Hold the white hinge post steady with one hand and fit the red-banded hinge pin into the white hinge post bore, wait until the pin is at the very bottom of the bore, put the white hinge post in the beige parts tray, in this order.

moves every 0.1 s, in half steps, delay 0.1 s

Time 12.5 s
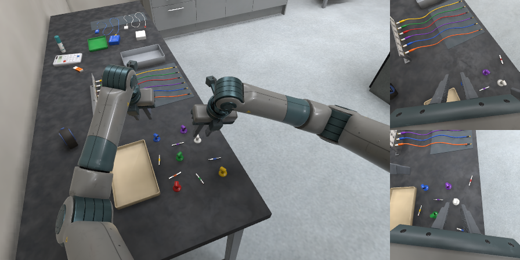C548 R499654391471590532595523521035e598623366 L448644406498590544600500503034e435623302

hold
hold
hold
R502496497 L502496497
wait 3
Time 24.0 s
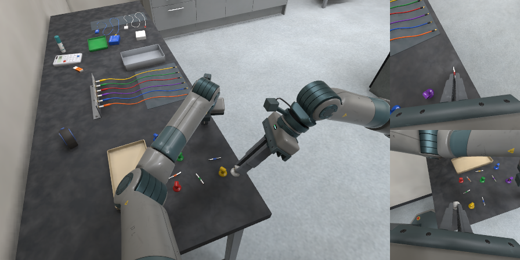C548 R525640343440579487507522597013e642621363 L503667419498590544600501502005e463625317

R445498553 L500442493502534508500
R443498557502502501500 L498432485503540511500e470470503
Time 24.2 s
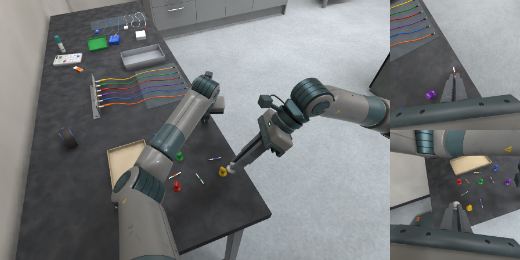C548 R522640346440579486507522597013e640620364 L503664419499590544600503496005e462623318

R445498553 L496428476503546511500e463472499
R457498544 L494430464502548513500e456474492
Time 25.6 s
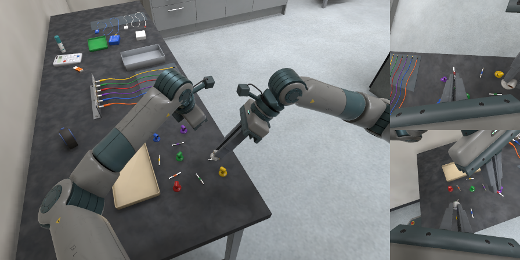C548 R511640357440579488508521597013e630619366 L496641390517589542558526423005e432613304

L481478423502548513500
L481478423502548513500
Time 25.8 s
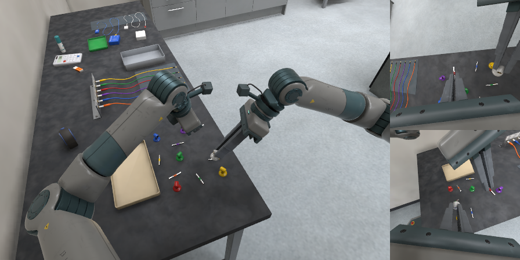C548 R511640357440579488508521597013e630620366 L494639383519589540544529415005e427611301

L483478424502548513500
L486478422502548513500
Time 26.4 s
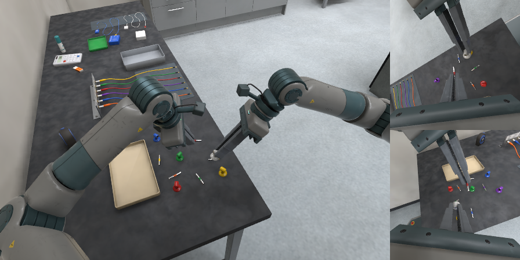C548 R511640357440579488508521597013e630620366 L492634365524591534504534406005e417606292

L537502457501536510500
L537504473500528507500
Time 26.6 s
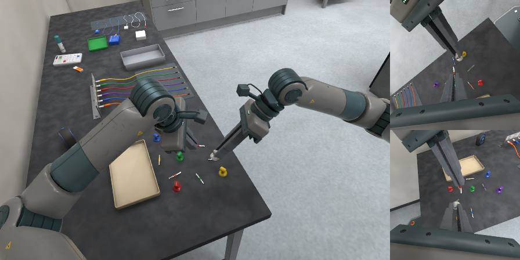C548 R511640357440579488508521597013e630620366 L494634361525591531492534406005e416606291

L531504484501522505500
L521502492
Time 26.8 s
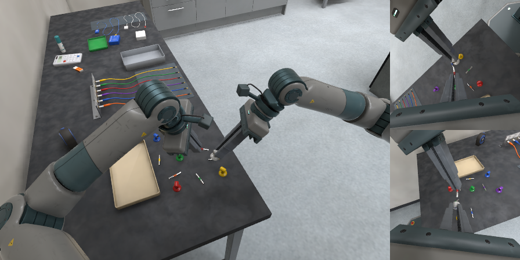C548 R511640357440579488508521597013e630620366 L497635359526592530484534407005e417605292

hold
hold
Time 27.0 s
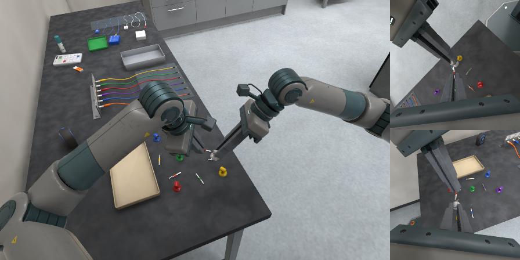C548 R511640357440579488508521597013e630620366 L499635358526592529481534408005e418606293

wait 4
R503498499 L503498499
hold
hold
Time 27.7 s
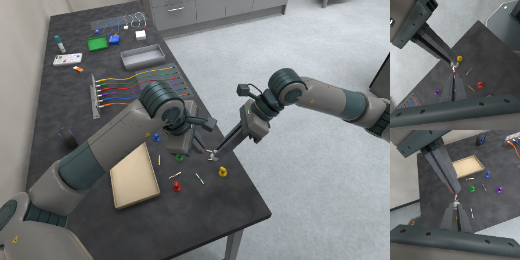C548 R511640357440579488508521597013e630619366 L499635358526592529480534408005e418606293

hold
hold
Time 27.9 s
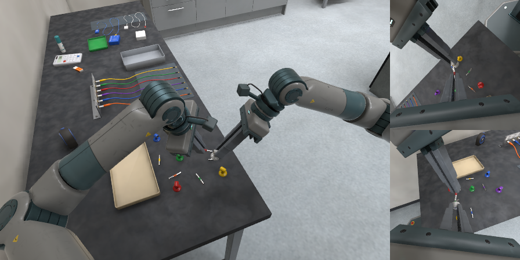C548 R512640357440579488508521597013e631619366 L500635359526592529480534408005e418606294

L503500499500502500500
L504502500
L509502501499504502500
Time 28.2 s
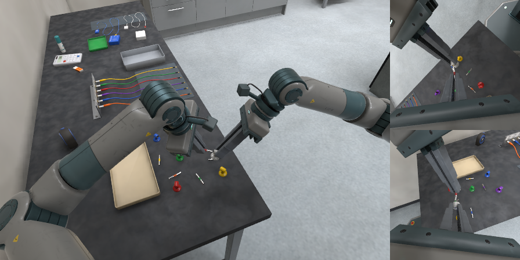C548 R512640357440579488508521597013e631619366 L500635359526592529480534408005e418606294

L510502499
L510500499
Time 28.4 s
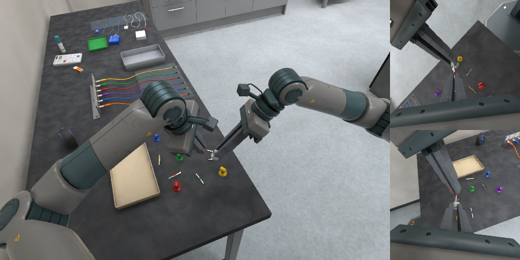C548 R512640357440579488508521597013e631619366 L500636359526592528479534408005e419606294

R501498498 L511500497
L513500498
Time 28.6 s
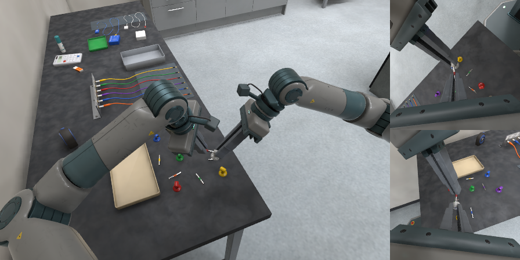C548 R512640357440579488508521597013e631619366 L501636359526592528478534408005e419606295

L516502496
L519502495
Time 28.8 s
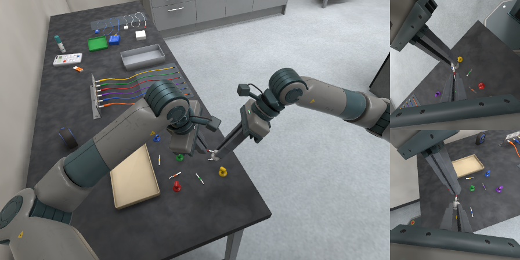C548 R512640357440579487508521597013e631619366 L501636359525593528478534408005e420606295

L522502495
R501498498500500500500 L501498498500500500500
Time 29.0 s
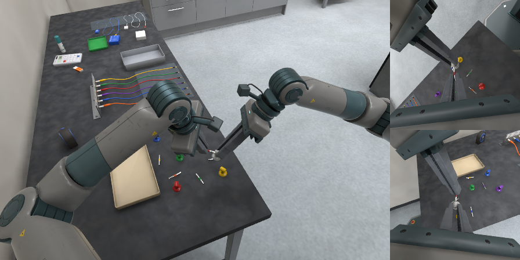C548 R513640357441580487508521597013e631619367 L502636359525593528478534408005e420606296

L497498498499500497500
hold
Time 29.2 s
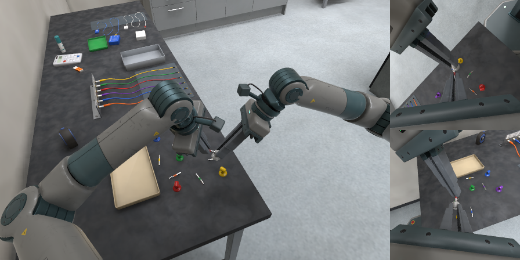C548 R512640357440579487508521597013e631619366 L503636359525592528478534408004e421606296

hold
hold
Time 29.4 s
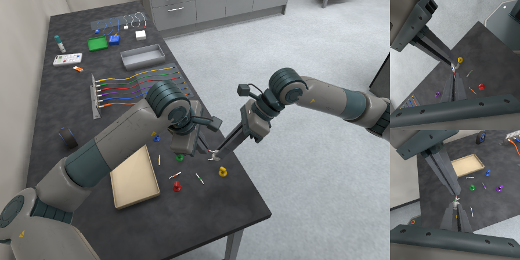C548 R512640357441580487508521597013e631619367 L502636359526592528479534408004e420606296

hold
L502498501499502497500
L500498500500502496500
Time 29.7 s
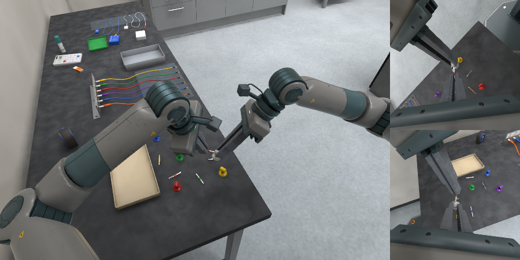C548 R513640357441580487508521597013e631619367 L502636359526592528479534408004e420606295

hold
L498498499500500496500
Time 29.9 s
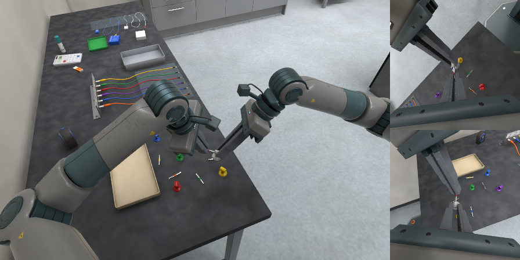C548 R513640357441580487508521597013e631619367 L502636359527592528478534408004e420606295

hold
hold
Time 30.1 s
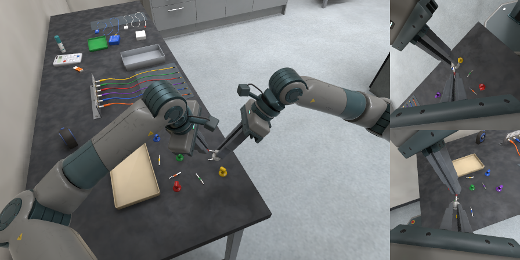C548 R513640357441580487508521597013e631619367 L501636359528592528479534408004e419606295

L501500498500500500500
hold
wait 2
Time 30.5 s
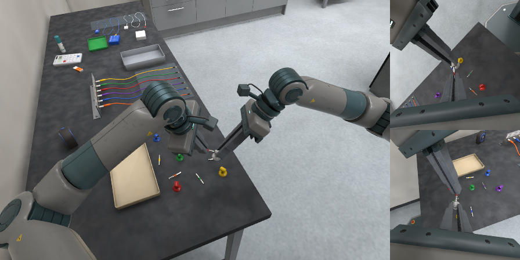C548 R513640357441580487508521597013e631619367 L501636359529592528479534408004e419607294

L504500498
hold
L507500497
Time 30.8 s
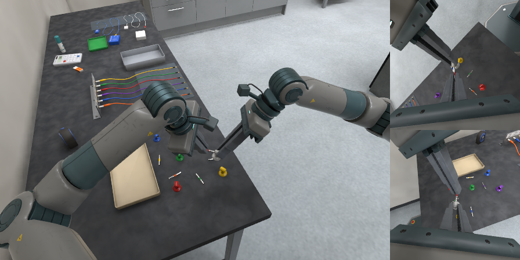C548 R513640357441580487508521597013e631619367 L501636359529592528479534408004e419607294

L507500497
L508500498
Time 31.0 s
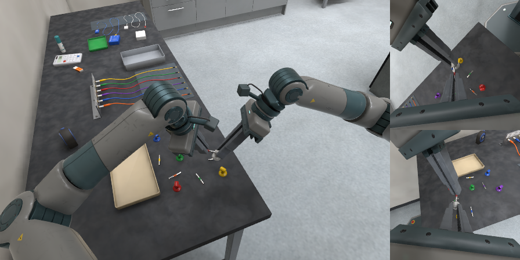C548 R513640357441580487508521597013e631619367 L502636359529592528479534408004e419607294

hold
hold
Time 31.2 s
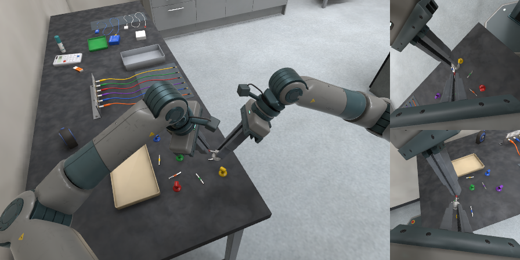C548 R513640357441580487508521597013e631619367 L502636359529592528479534408004e420607295

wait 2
L502498497
L504500498
L507500497
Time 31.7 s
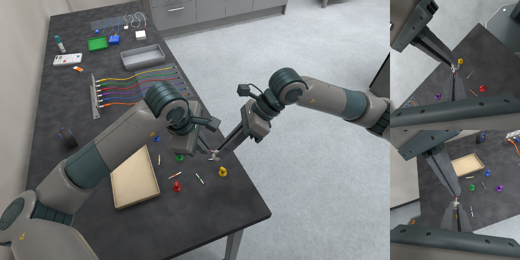C548 R513640357441580487508521597013e631619367 L503637359529592528479534408004e420607295

L511502497
L514502497
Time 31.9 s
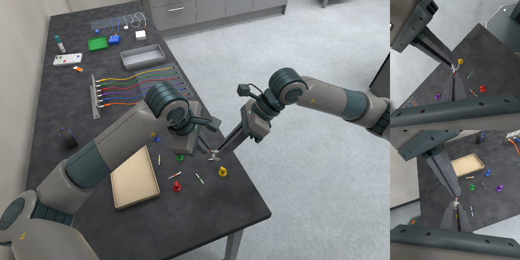C548 R513640357441580487508521597013e631619367 L503637359529592528479534408004e420607295

L514502497
L514502497
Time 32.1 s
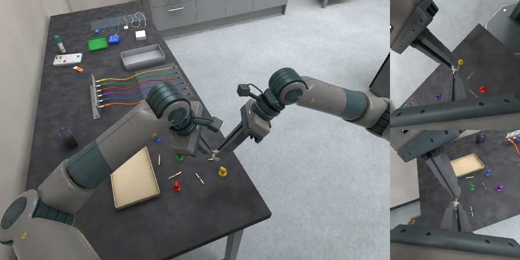C548 R513640357441580487508521597013e631619367 L504637359529592528479534408004e421607296

L514502497
L516502496
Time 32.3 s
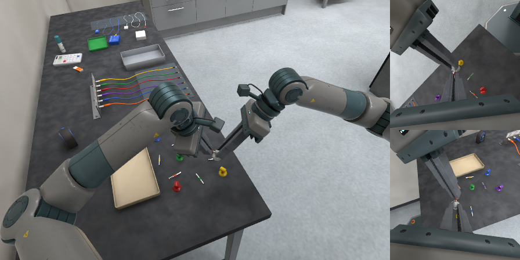C548 R513640357441580487508521597013e631619367 L505637359528592528479534408004e421607296

hold
L512500496
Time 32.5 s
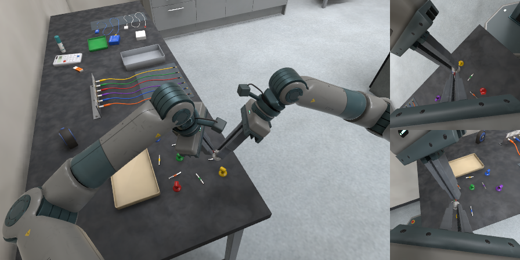C548 R513640357441580487508521597013e631619367 L506637359528592528479534408005e422608297

hold
L509500496
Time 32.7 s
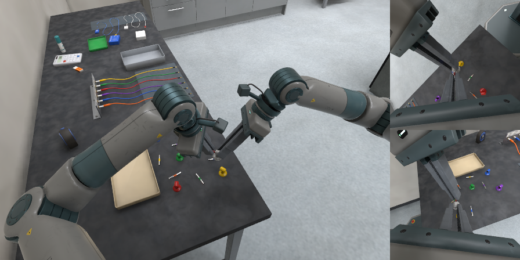C548 R513640357441580487508521597013e631619367 L506637359528592528479534408005e422608297

hold
hold
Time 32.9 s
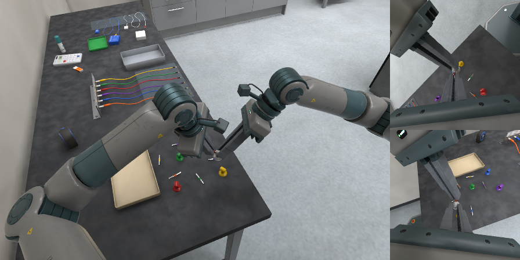C548 R513641357442580487508521597013e631619367 L506637359527592528479534408005e422608297

L503498499
L498498499499502497521
L497498498
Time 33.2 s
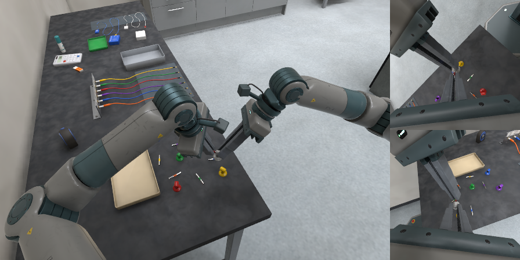C548 R513640357441580487508521597013e631619367 L506637359528592528479534408005e422608297

L497498498
hold
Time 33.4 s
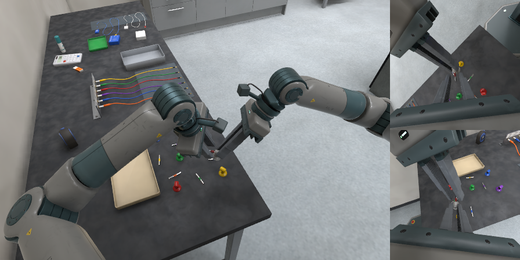C548 R513640357441580487508521597013e631619367 L506637359528592528479534408026e422608297

L498496499
L490484497
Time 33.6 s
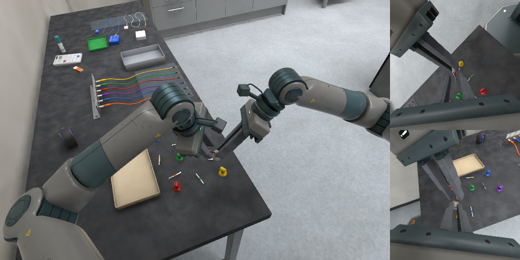C548 R512640357441580487508521597013e631619367 L506637359529592527479534408026e422608296

L478470498
L455456508
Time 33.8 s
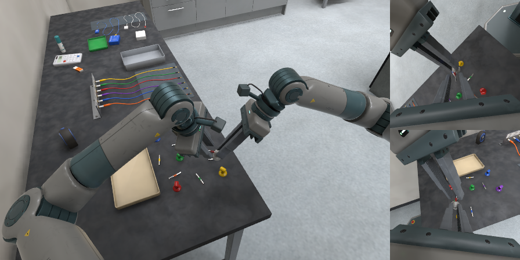C548 R513640357441580487508521597013e631619367 L505636359529592527479534408026e421608296

R497498498 L435448526
R483500497500504500500 L417450548
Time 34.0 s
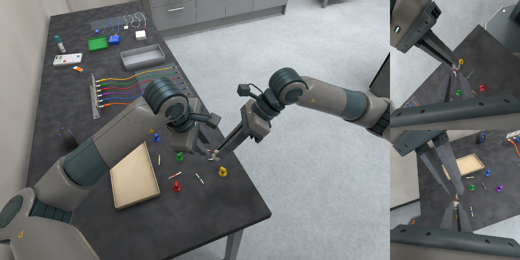C548 R513640357441580487508521597013e631619367 L501633359529592527479534408026e420606296

R460504497499510497500 L408456568
R429508497497518493500 L402462581
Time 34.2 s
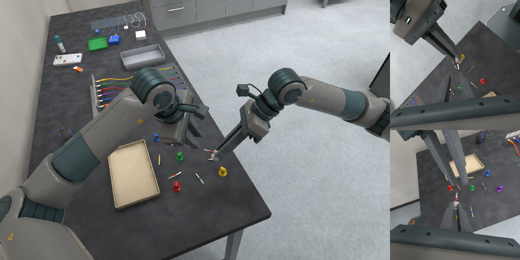C548 R511640357441580488509521597013e630619367 L495629363529592527479534408026e418602294

R402512497495526492500 L401466587
R378514494496532491500 L400466589
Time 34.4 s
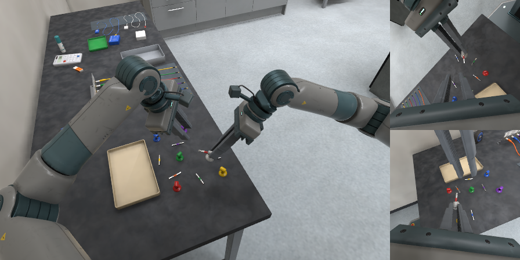C548 R508641357441580489512522597013e625620367 L489627368529592527479534408026e416600294

R366514494496536491500 L400466589
R357514493496538491500e338502489 L400466589
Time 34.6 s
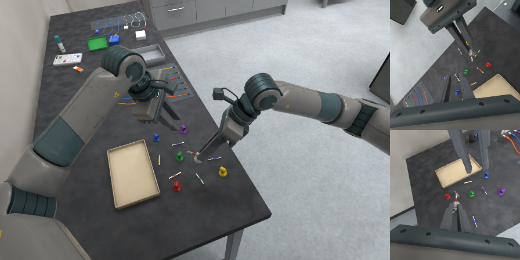C548 R496643357443582493523523595013e615620368 L479624377529592527479533408026e416597295

R355516492495538490500e335496480 L401466587
R355516492495538490500e335492471 L402468588
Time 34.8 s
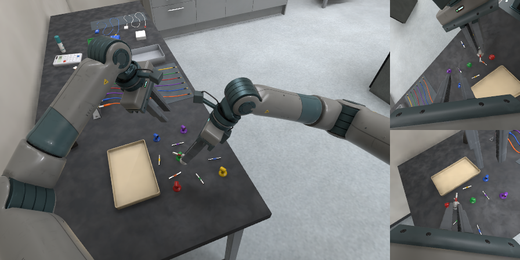C548 R484644357445584498533524591013e603620368 L471621384530592527479533408026e417594296

R354516494495538490500e336486462 L402468588
R354516494496538491500e340482452 L412470580
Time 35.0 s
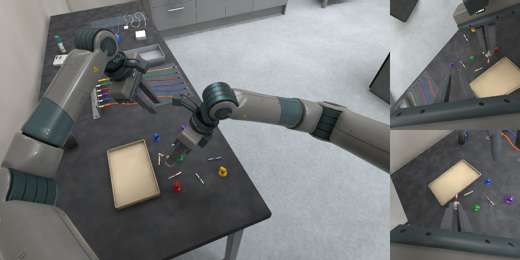C548 R473646356448586502543524587013e589619366 L463619392530592527479533408026e418591299

R357518493496540491500e342476445 L424474568
R364526493496538491500e352476436 L443478552
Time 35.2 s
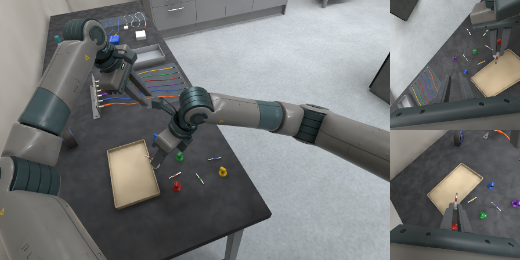C548 R461647356451587505552524582013e576618363 L456617398530592527479534408026e420588302

R378540494496538491500e366480431 L458484538
R414558495497532493500e405500441 L477488523
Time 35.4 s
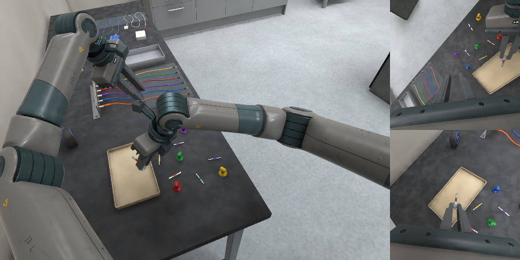C548 R450650356455589509561524576013e564615358 L451615402530592527479534408026e422584305

R454570498499524495500e446518454
R486566501499516497500
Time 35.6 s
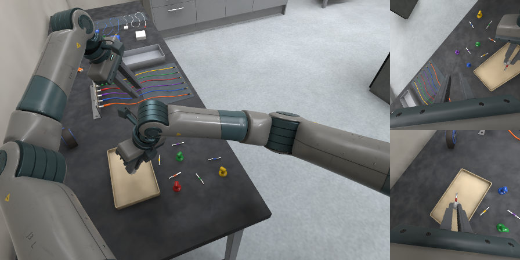C548 R442654355458590512568523570013e555614353 L449615404530592527479534408026e424583306

R500554500
R503534499
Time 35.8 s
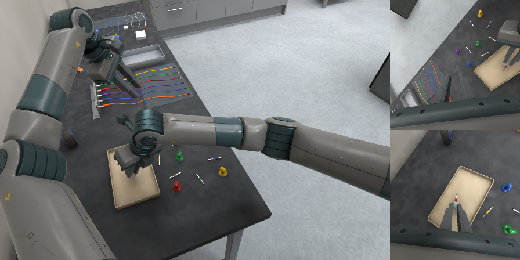C548 R441659355459590513571522567013e552616350 L449615405529592527479534408026e424582307

R501518498 L504498498
hold
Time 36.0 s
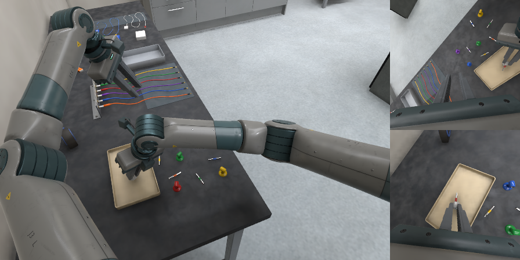C548 R441663355459590514572522566013e552618349 L449614405529592527479534408026e424582307

hold
hold
